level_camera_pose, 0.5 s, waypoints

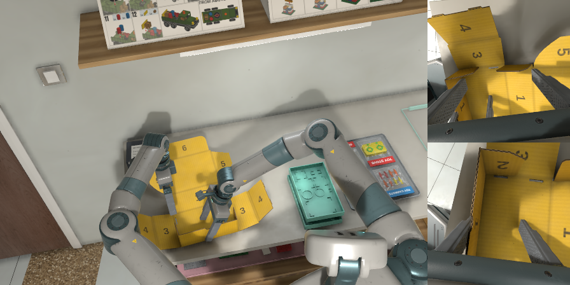R -134 1453 870, -36 93 -12, -23 4 97, 82. L -259 1353 940, 3 99 -11, -26 11 96, 128. Base. Camera 1473, -6 75 66, 100 7 0
R466863468464593488477504597082 L435838485503599489474511596128 B500500500

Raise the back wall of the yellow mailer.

R466866467465592485476507597082 L434841490504598483474518595128
